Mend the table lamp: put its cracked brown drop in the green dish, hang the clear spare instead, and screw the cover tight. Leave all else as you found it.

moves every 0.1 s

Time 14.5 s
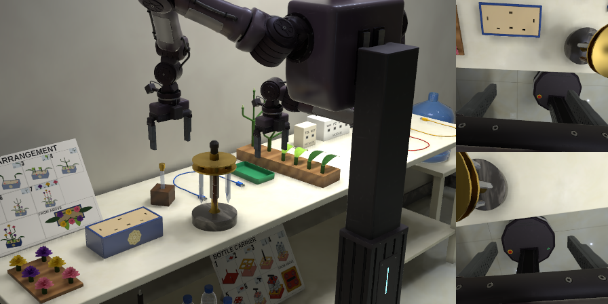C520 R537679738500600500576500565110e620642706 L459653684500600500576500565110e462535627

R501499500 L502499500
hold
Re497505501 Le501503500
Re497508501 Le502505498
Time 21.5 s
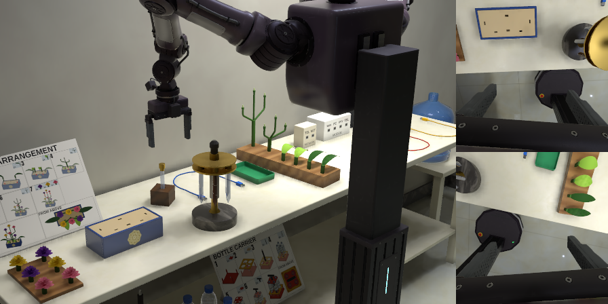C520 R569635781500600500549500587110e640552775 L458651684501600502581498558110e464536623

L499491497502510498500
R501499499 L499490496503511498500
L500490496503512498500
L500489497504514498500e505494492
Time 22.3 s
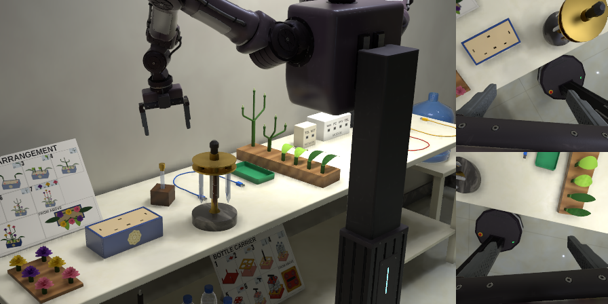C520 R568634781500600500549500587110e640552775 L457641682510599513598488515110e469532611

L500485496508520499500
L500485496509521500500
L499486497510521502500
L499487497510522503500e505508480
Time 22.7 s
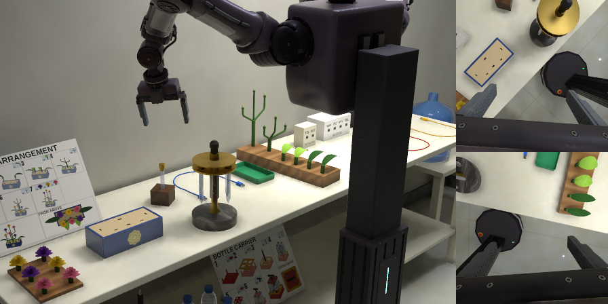C520 R568634781500600500549500587110e640552775 L457635681515596523598490482110e473533602

L498487497511522503500e504513480
L497488497511522504500e503515480
L497490498511523506500e502517482
L498492500512524507500e501521484
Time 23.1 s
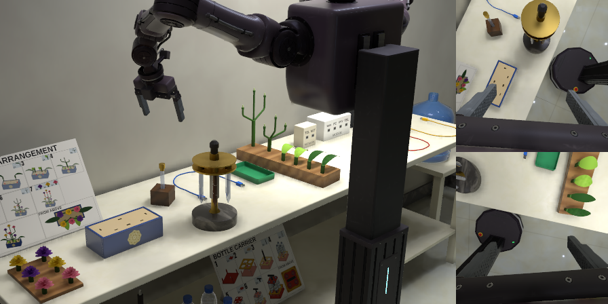C520 R568634781500600500549500587110e640551775 L455630680517593533586502448110e475539593

L499493501512524508500e501524484
L501494503512525509500e499526487
L503495505512527510500e497527490
L505495508513528510500e495530495
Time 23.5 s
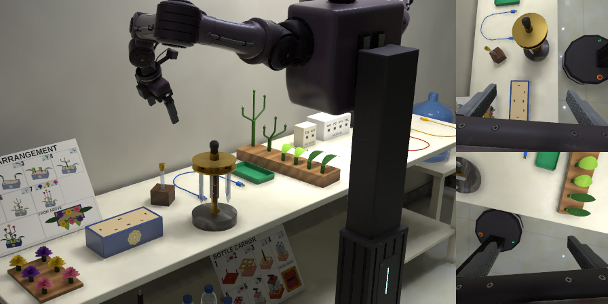C520 R568634781500600500549500587110e640551775 L455628682520588543557525422110e475550586

L507495511513529511500e494530496
L510495513513530512500e492532502
L513495516514532512500e490532505
L514494518514533513500e489528509
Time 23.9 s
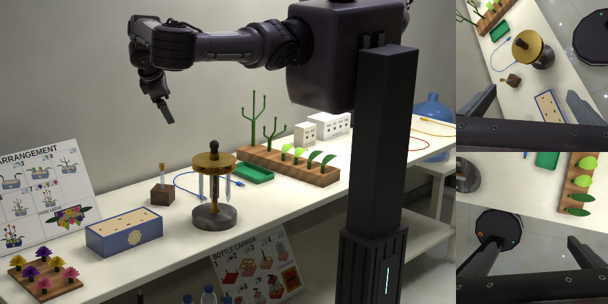C520 R568634781500600500549500587110e640551775 L459626689527582550511549413110e473562585

L515493519514533514500e489527512
L517491520514533515500e488526514
L518490520515534516500e487523517
Re498498500 L519489520515535517500e487518521
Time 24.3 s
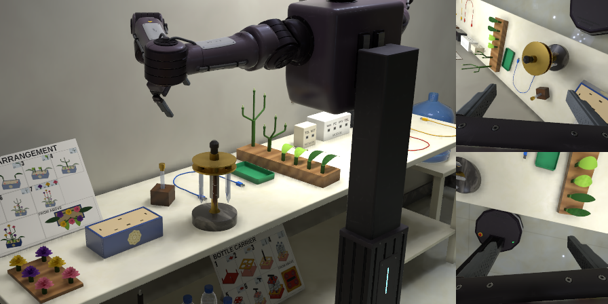C520 R568634781500600500549500587110e640551775 L466622698534579551457562434110e468571591

L520489520514535517500e486516524
L519487520514535518500e486511526
L519488519513535518500e486508529
L520490518513536518500e486504531
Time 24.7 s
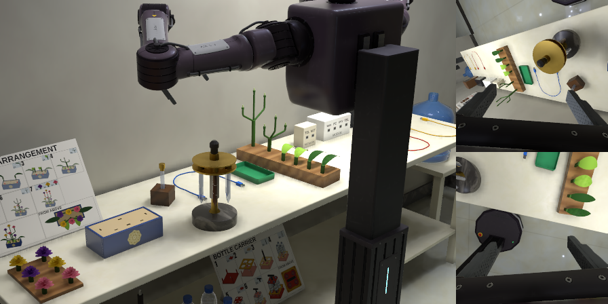C520 R568634781500600500549500587110e640551775 L474617707540579547417553482110e462576601

L521492519512536518500e488500532
L522495520510535517500e488497537
L523501520508534516500e488494541
L522509520505530515500e490488541
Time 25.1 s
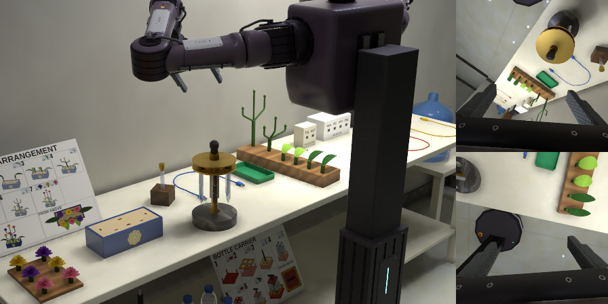C520 R568634781500600500549500587110e640551775 L483617716541583537411529535110e457575616

L519515518501525513500e493487542
L516518514499520511500e496488538
L512520511498516510500e498488534
Re498502501 L508521509497514510500e499485534
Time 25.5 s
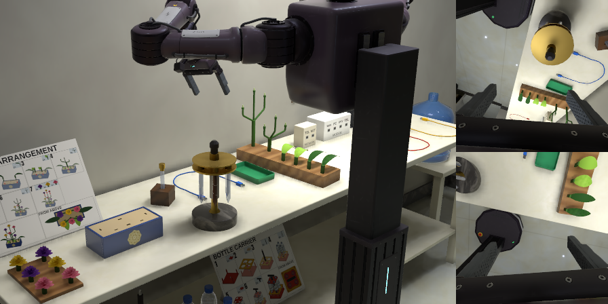C520 R569634781500600500549500587110e640550775 L489625723536591523421516560110e455569632

L505521506496513511500e502484532
L501519504496511511500e503485528
L498517503496510510500e505484527
L495516502496509510500e505485524
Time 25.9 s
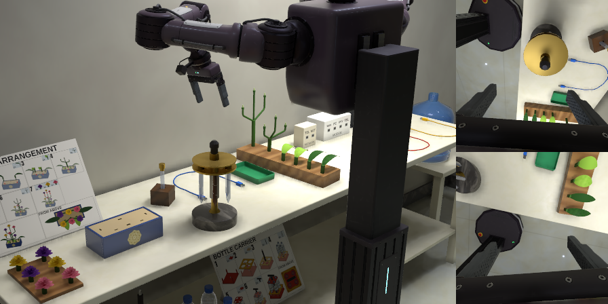C520 R569634781500600500549500587110e641552775 L489634726524596511431509572110e456562644

L492513501497508510500e506486521
L491511499497507510500e506486518
L491509498497507509500e507490519
L490507499497506508500e506490516
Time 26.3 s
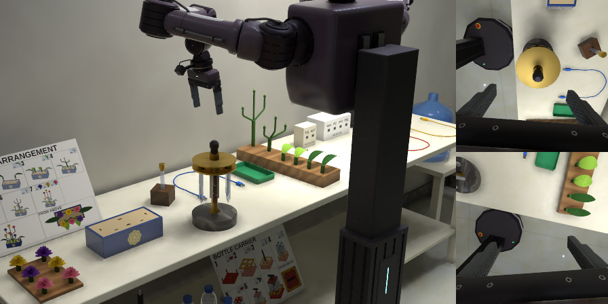C520 R569634781500600500549500587110e640552775 L485639726511599504438503579110e458556652

L490506499497504507500e506490514
L491504499498504507500e506491512
L492503499499504506500e505493509
L494502498499502504500e504495508
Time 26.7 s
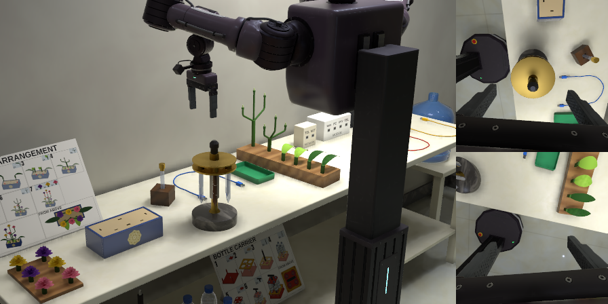C520 R569635781500600500549500587110e641552775 L481641726502600501443501582110e460552656

L496501498499501502500
L498500498499501501500
hold
hold
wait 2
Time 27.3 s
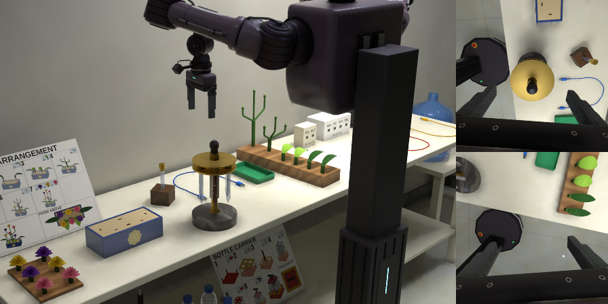C520 R569634781500600500549500587110e641552775 L480641726500600499444501583110e461551658

L501499497
hold
hold
L500499498
hold
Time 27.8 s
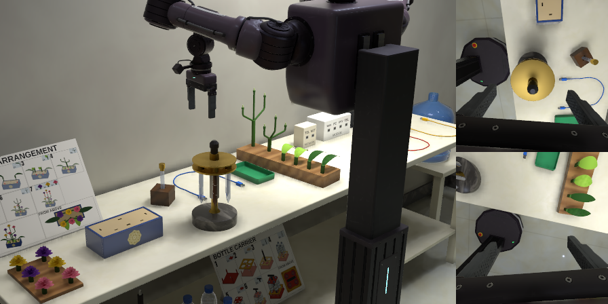C520 R569634781500600500549500587110e641552775 L480641726500600500444501583110e461551657

L501500498501501500460
L502505500501505500460e503496505
L504511502500510500460e506494511
L509520506500517501500e507501518
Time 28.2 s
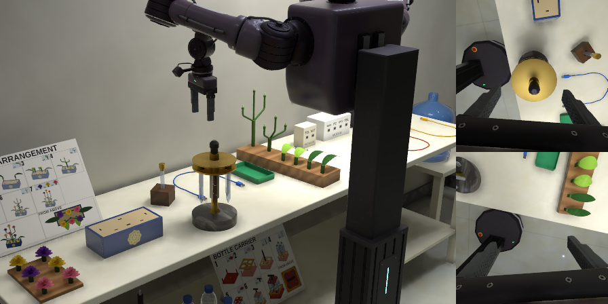C520 R569634781500600500549500587110e641552775 L481645727500600500453500588089e462550659

L515528511500521501460e507509523
L519527514500523500468e509513527
L519520514500523500500e509513524
L513514509501519500500e507509517
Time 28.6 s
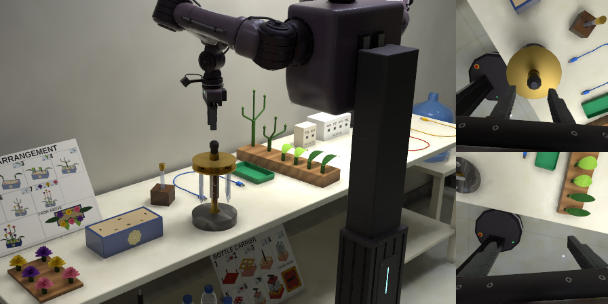C520 R569635781500600500549500587110e640552775 L489656733500600499486501599050e465554669

L506511503501513500500
L502506499501507500500
hold
hold
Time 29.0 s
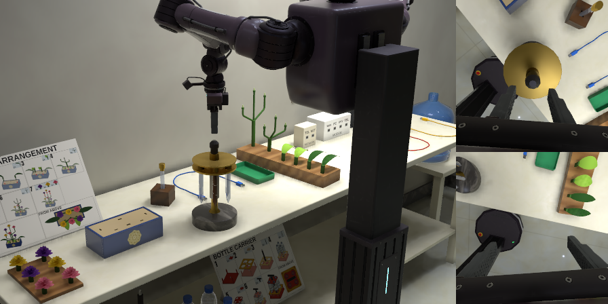C520 R569634781500600500549500587110e641551775 L490658733500600500495500600050e466555671

hold
hold
hold
hold
L499499499
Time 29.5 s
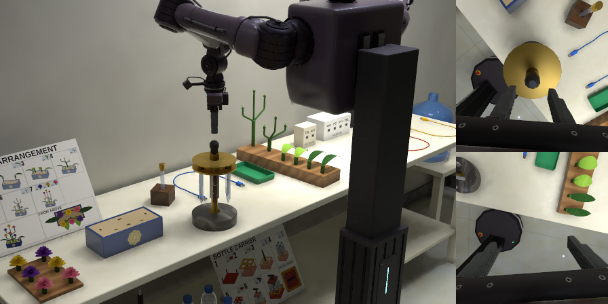C520 R569635781500600500549500587110e640551775 L490658734500600500495500600050e466555671

hold
hold
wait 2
R500501498e497502501 Le501502501
R500504498e497505501 L500499498e501503501
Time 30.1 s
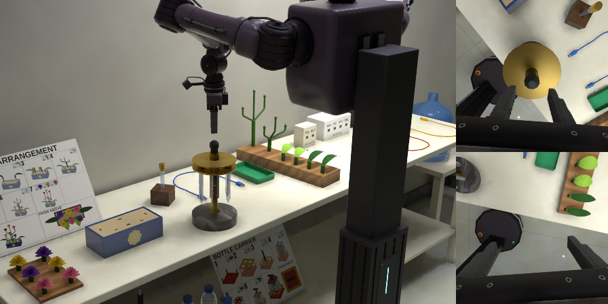C520 R569635781500600500549500587110e641552775 L489658734500600500495500600050e466555671

R500507498e497508501 Le501505500
R500509499e497509501 Le501506500
R500511499e497512501 Le501507499
R500513498e497514501 Le501507499
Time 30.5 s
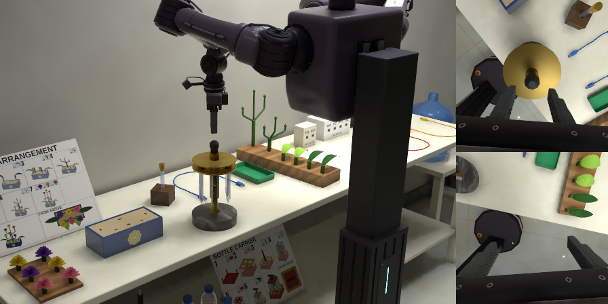C520 R569640781500600500549500587110e640556775 L489658734500600500495500600050e466557670

R500515498e497516501 Le502508499
R500516498e497517501 Le502509498
R500518498e497519501 Le502511498
R500519498e498519501 Le502511498
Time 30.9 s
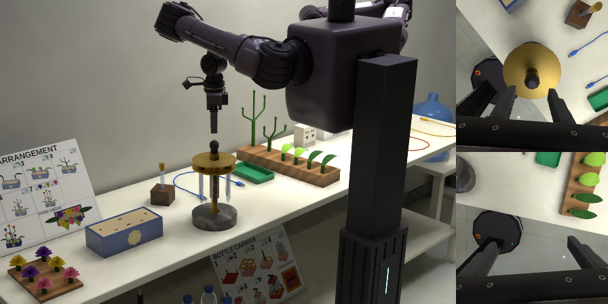C520 R569648781500600500549500587110e640564775 L489658734500600500495500600050e466561668

R500520499e497519501 Le502511498
R500520499e497520501 Le502511498
R500521498e497521501 Le503511498
R500520498e498521501 Le503512498
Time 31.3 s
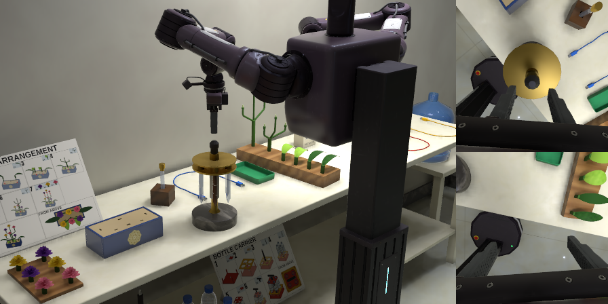C520 R569658781500600500549500587110e640573775 L489658734500600500495500600050e467565666

R500520498e498521501 Le503512499
R500519498e498520501 Le503512499
R500518499e498519501 Le504511499
R500517499e498519500 Le504511499
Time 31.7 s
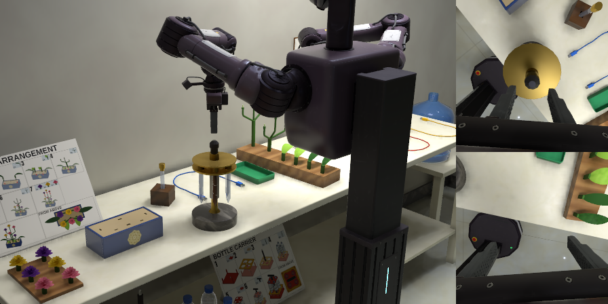C520 R569666781500600500549500587110e640582775 L489658734500600500495500600050e468570664

R500516499e498518500 Le504511500
R500514498e498515501 Le503510501
R500511498e497512501 Le503508501
R500510498e498510501 Le503507501
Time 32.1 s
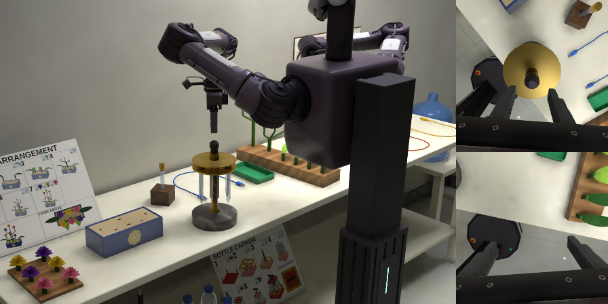C520 R569673781500600500549500587110e640589775 L489658734500600500495500600050e469574663

R500507499e498508501
R500505499 L500500498
hold
hold
